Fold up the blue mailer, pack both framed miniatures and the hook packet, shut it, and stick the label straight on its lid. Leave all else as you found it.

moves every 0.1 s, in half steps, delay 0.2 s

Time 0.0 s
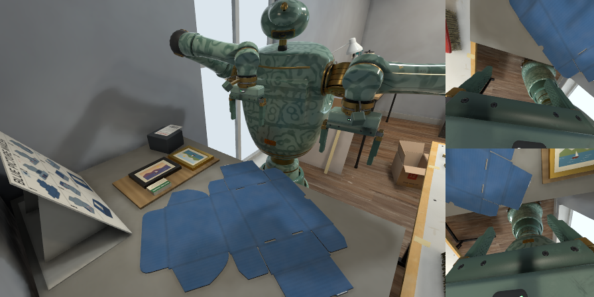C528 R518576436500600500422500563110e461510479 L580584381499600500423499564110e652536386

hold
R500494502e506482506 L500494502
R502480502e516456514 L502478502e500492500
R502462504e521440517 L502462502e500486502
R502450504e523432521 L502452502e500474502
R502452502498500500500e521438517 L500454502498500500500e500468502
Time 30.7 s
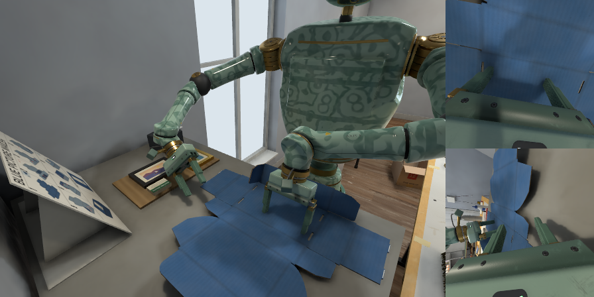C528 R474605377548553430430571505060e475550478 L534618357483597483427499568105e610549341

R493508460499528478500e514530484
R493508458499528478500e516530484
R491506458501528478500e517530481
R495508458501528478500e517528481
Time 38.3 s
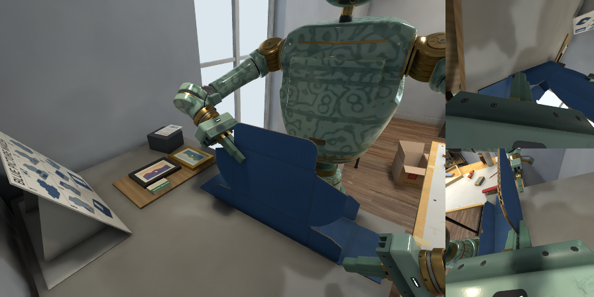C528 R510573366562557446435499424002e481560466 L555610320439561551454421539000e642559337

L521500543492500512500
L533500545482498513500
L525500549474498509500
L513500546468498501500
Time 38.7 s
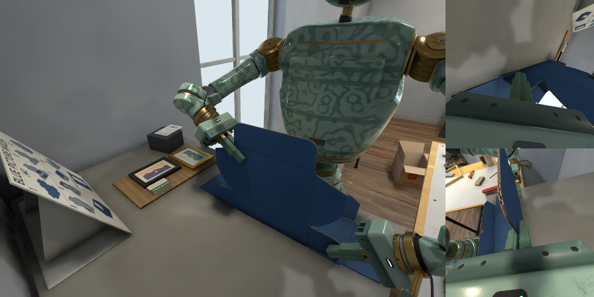C528 R510573366562557447435499424002e481560465 L553611329437560549457420542000e648561338

L503500540466496493500
L495500536468494489500
L487500534470492487500
L481498531470492485500
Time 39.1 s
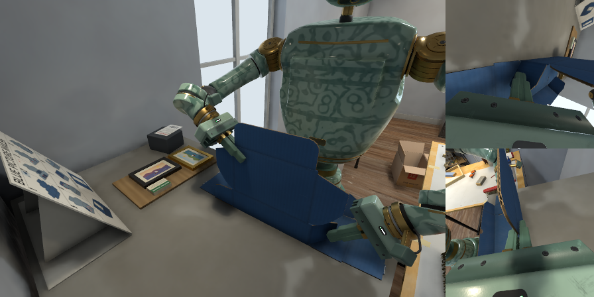C528 R510573366563557447436499423002e481560465 L556611339435569532456432558000e660558339

L475498529472490485500
L465498525472488485500
L455498521472488487500
L448498509470488493500
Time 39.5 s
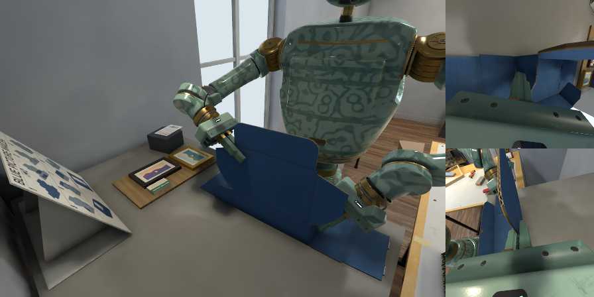C528 R510573366563557447436499423002e481560465 L553611345441579514447449568000e655556337

L446498500468490499500
L452498491474492503500
L468498489482494503500
L498498494496498498500
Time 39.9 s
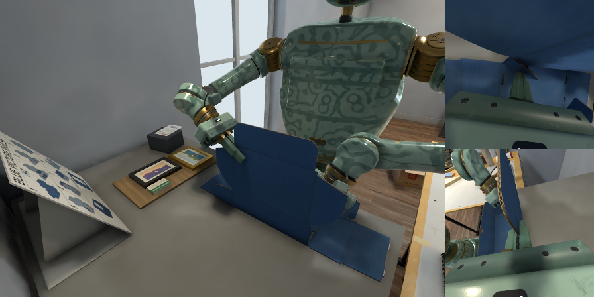C528 R510573366562557447435499424002e481560465 L541610349447584487437471572000e640559337

L524492501508502494500
L546484505518502489500
R502504502502498498500 L558476502526502483500e537456479
L558454488527502481500
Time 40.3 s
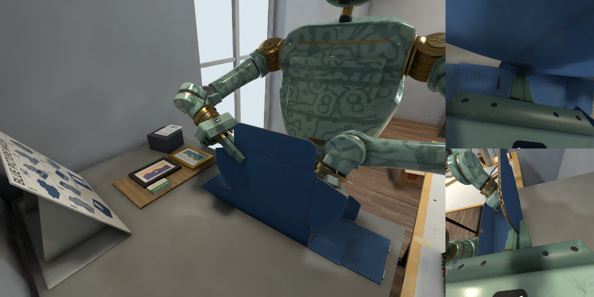C528 R510574366561557446435499424002e481560466 L540609348448584483436475572000e638559337

L553436480523502481500
L552446501514514484500
L551470527504526488500
L547486543496532490500
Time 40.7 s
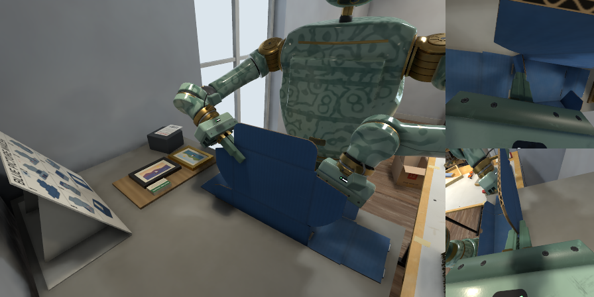C528 R510574366562557447435499424002e481560465 L552600346459591499433470568000e646548333

L547492551494536492500
L550496553494538492500
L550498553494538492500
L550496553494538492500
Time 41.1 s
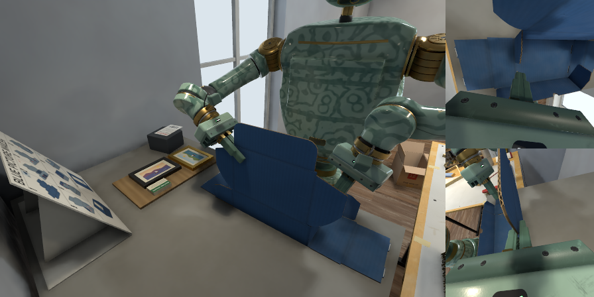C528 R510574366562557447435499424002e481560465 L563596354466594506448476582000e652544332

L550496555494538492500
L550496553494536492500
L547496551494536492500
L539498541496530494500
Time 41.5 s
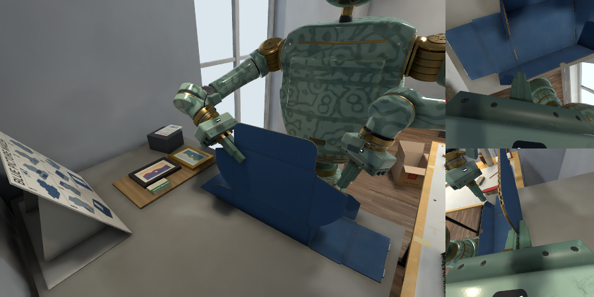C528 R510574366562557447435499424002e481560465 L574595365473596509473483595000e655543333

L529498529498520496500
L515498518500510496500
L504500506500504498500
hold
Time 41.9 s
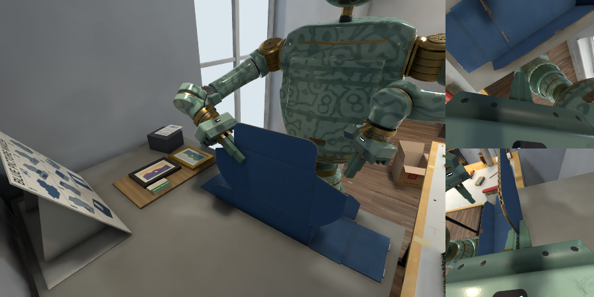C528 R510574366562557447435499424002e481560465 L582594374478597511493488599000e657542333

hold
L502520498500508498500
L502542496498518498500
L502562490498526498500
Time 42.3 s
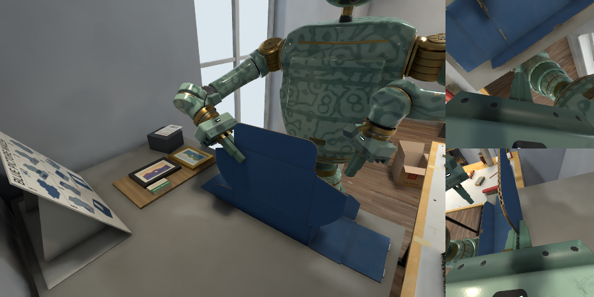C528 R510574366562557447435499424002e481560465 L583595375479597511495488599000e657542333

L504570484498534496500
L499550470496538500500
L493524458496536504510
L485508452494536504508
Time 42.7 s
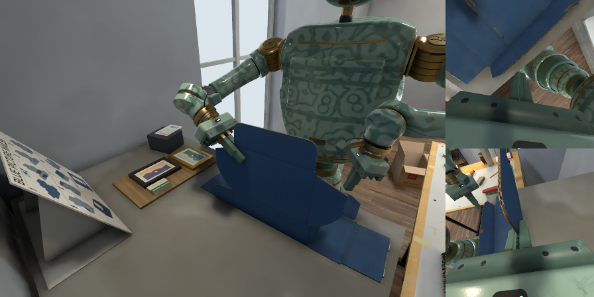C528 R510574366562557447435499424002e481560465 L583607373484598513514489598000e657548334

L477502457494538504539
L475502477494536504500
L480504501492536504540
L477502521490532500531
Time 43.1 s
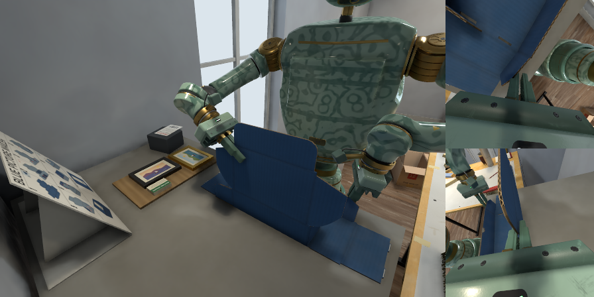C528 R510574366562557446435499424002e481560466 L580610363484598514542494590014e657549335

L467500537490528496509
L455498541492516494500
L449498539492504490465
L447498530490500490500
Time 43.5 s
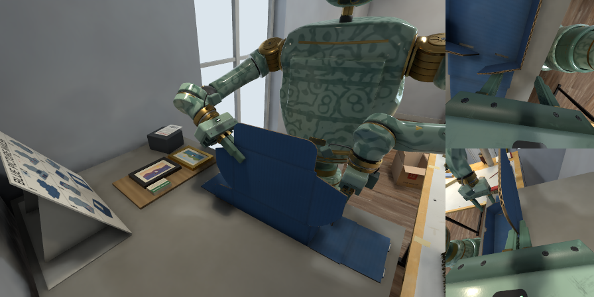C528 R510574366562557447435499424002e481560465 L574610366487599511563500577064e648550334

L447498522492500490475
L458500511496500494500
L472500505
L484500500
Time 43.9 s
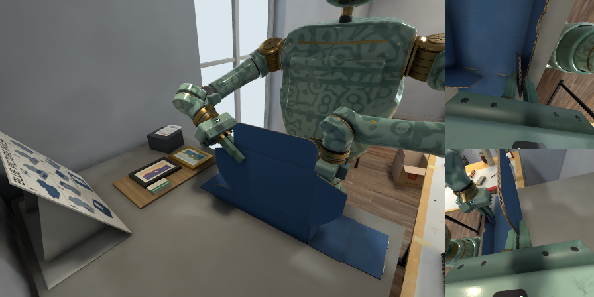C528 R510574366563557447436499423002e481560465 L564610372494600505565500576015e628550335

L492498498498500502516
L496494498
L502486496500500502515
L508460494504500506500
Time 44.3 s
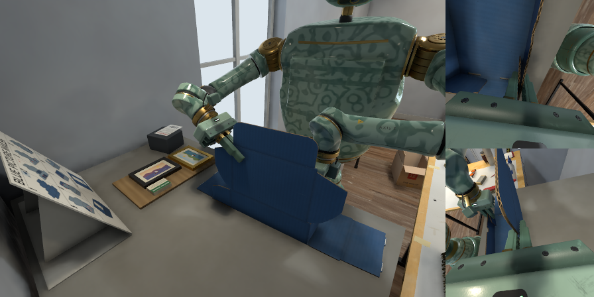C528 R509573366563557448437499423003e481560465 L560610373497600503565499576022e624549336

L510434490508500512500
L507422480514500516500
L505420470519500519504
L501426462521500523500
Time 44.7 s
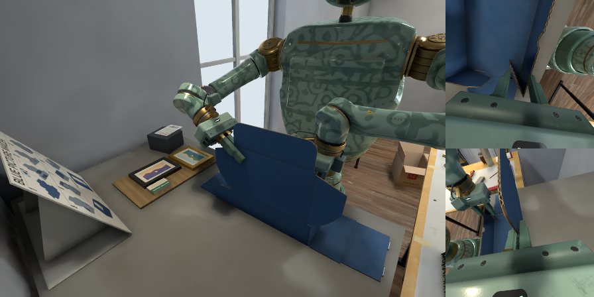C528 R509574366562557447435499424002e481560465 L560604372493600505565500576037e628545334

L499432456523500525500
L497434452523500525500
L495434450523500525503
L493444454523500525500
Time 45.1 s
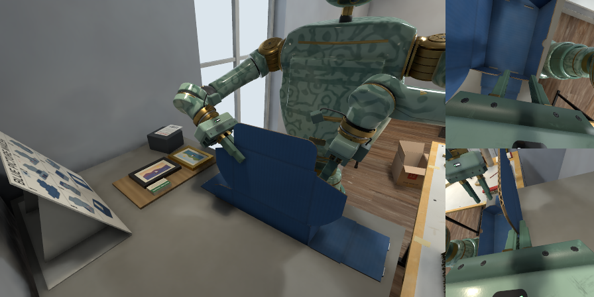C528 R510574366562557447435499424002e481560465 L561586364475595521565500576041e643541331

L491452458523500527500
L489458460523500527500
L487462462523500525500
L485462462525500525500
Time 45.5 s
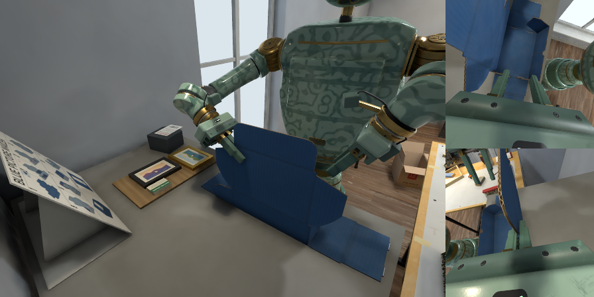C528 R510574366562557447435500424002e481560465 L559573353457583536565500576044e654541332

L483464460523500525500
L475472457519500523500
L465482455515500518500
L459492461
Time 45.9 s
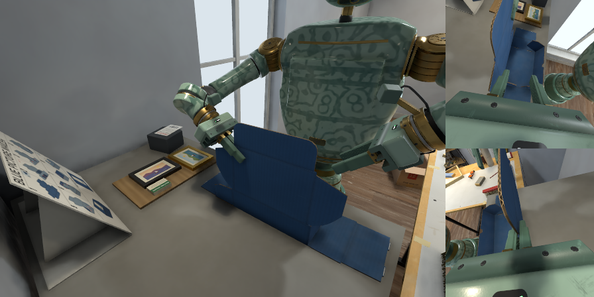C528 R510574366562557447435500424002e481560465 L556564344443566549565500576044e656544333

L463502471502498502500
L480504485
L494502496
hold
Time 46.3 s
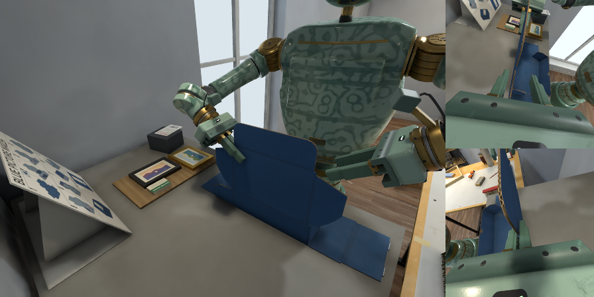C528 R510574366562557447435500424002e481560465 L548562336438557554565499576044e648546333

hold
L486514512498500500494
L471528525500500500488
L463532531
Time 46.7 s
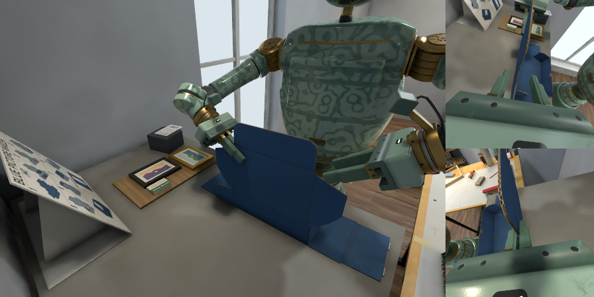C528 R510574366562557447435499424002e481560465 L547562335438557553565499576044e647546332

L465530531500500500494
L465532533
L469528529
L480516517
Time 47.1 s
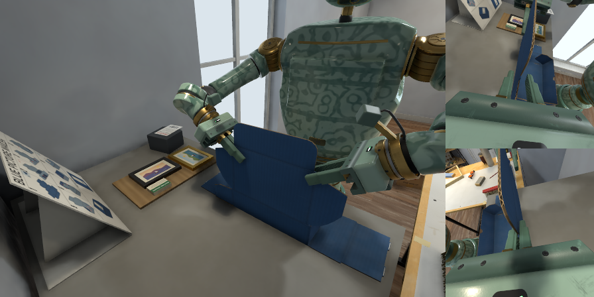C528 R510574366562557447435500424002e481560465 L539569341438557554565499576026e642550334

hold
hold
L502498500500500500474
hold
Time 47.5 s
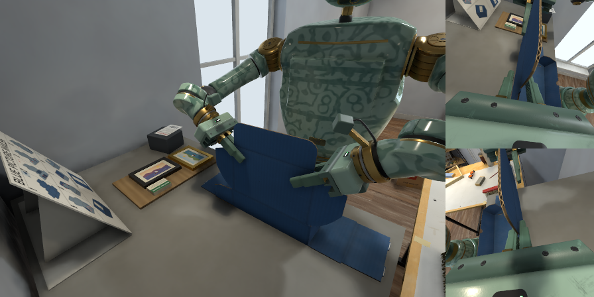C528 R510574366562557447435500424002e481560465 L535573345438557553565500576026e638553335

hold
L500500502
R502504500500500500519 L500500502500500500500
hold
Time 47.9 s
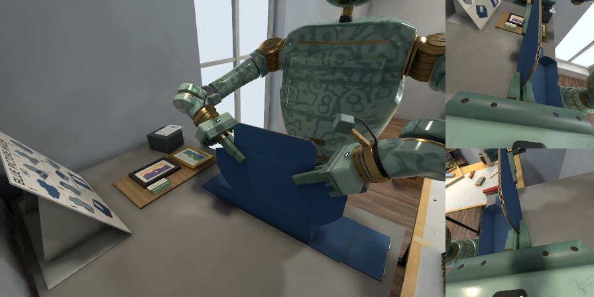C528 R510574366562557447435500424002e481560465 L535573345438557553565500576003e638553335

hold
hold
R498496504
R486486512 L502502502
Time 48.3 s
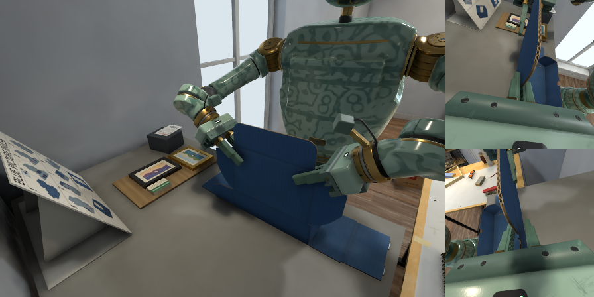C528 R510574366562557447435500424021e481560465 L535573345438557553565500576003e638553335

R471474525 L500504502
R453462537
R443458544504502496496
R447468536510510490500
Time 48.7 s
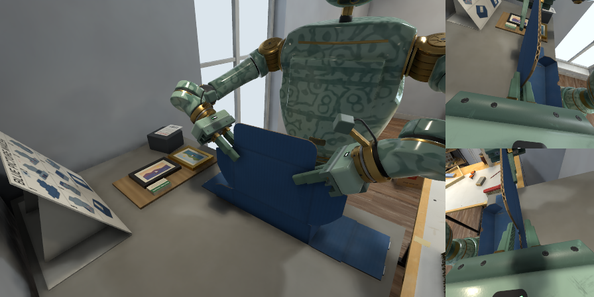C528 R507571369562557447435500424021e479558468 L535573345438557553565500576003e638553335

R457482525516518484497
R461492519519522479500
R460496517521522479496
R464504515519522479500
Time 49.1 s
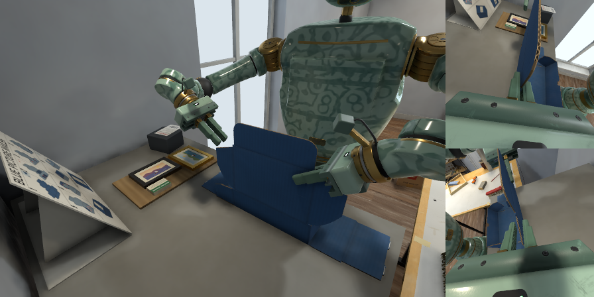C528 R495565376562557446430510429014e476553474 L535573345438557553565500576003e638553335

R468512513519522479500
R474518513519522479500
R480524511519522479500
R486534508519522479500
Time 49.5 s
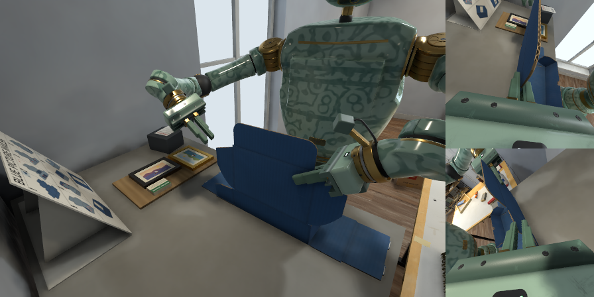C528 R488565379562555444423529443010e475551478 L535573345438557553565500576003e638553335

R490540506519522481503
R492542506519522481500
R492544506519522479494
R492542506519522479500
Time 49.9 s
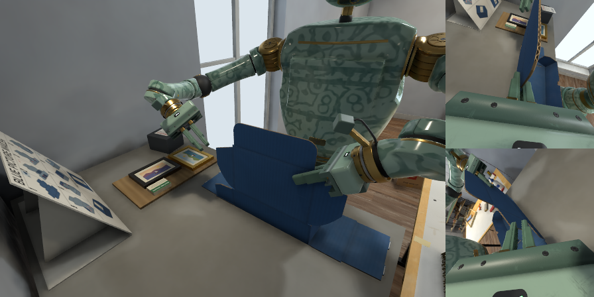C528 R483573381561554442421551465013e475552481 L535573345438557553565500576003e638553335

R492544506519522479500
R492542506519522479500
R494542506519522479495e502502510
R494544506519522481500
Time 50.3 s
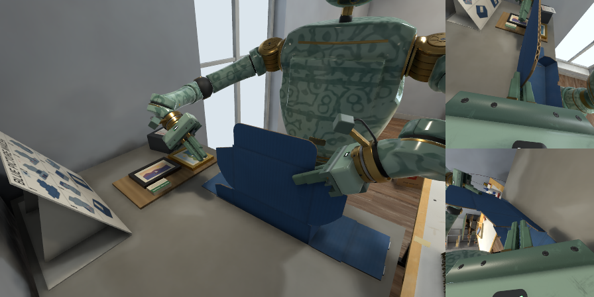C528 R482583382559554440427567488005e476555483 L535573345438557553565500576003e638553335

R492544506519522481500
R494546506521522479500
R496548504521520481500
R502556504526512485500
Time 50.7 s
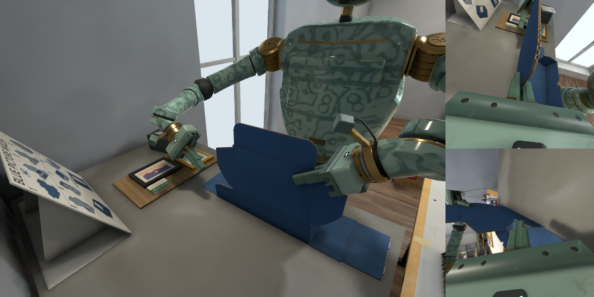C528 R480592384557554438438578511000e477556484 L535573345438557553565500576003e638553335

R504564502530504487500
R504556500526502489500
R506540500520502493500
R512520494510500498500 L502504502
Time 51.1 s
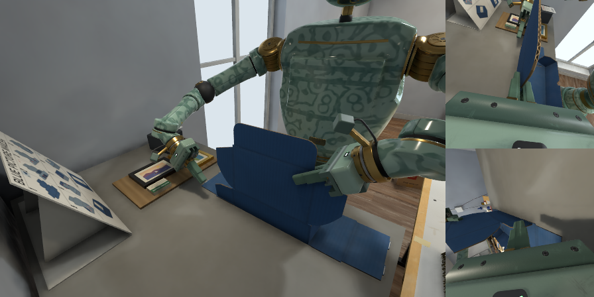C528 R480605384559559444450581532000e478559480 L535573345438557553565500576003e638553335

R521506481
R533502469
R543500467
R542500497494500502500
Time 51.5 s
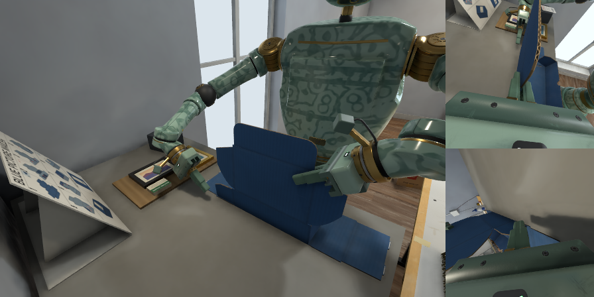C528 R483611383560561449453579539000e479560475 L535573345437557553565500576003e638553335

R541500529486500506500
R539498539484502514500
R543500533487502524500
R545502521493502530500e491478544
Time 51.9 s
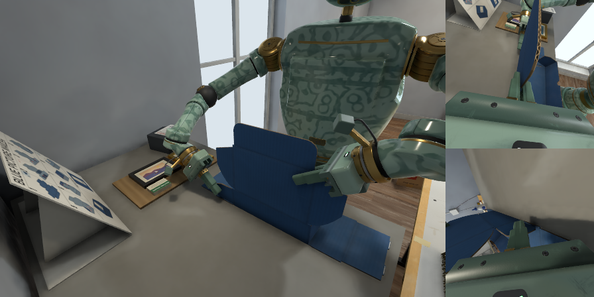C528 R492611381559560446451580536000e480562479 L535573345438557553565500576003e638553335

R540500511501504532500e487472520
R538498501507506534500
R536500493509506534500
R536498485509508532500
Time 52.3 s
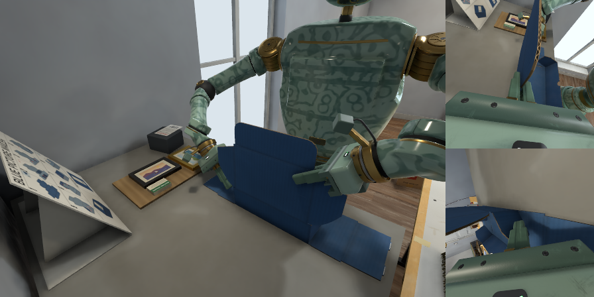C528 R500611386546567441438571532000e478558489 L535573345438557554566500575003e638553335

R533498479511510530500 L500504498
R531498469511512530500
R529498459509512530500
R519498449501512532500
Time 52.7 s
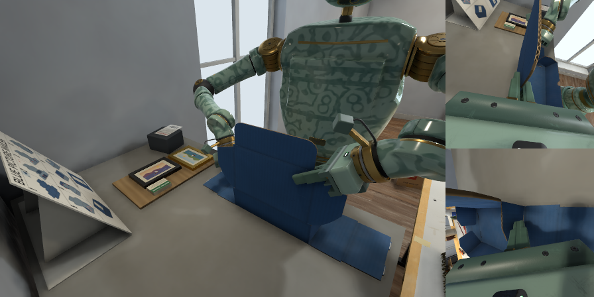C528 R509611383521581445423549542000e477557483 L535573345438557554566500576003e638553335

R509500448495510532500
R499498454495508526500
R493498466496506516500
R494496494500502504500
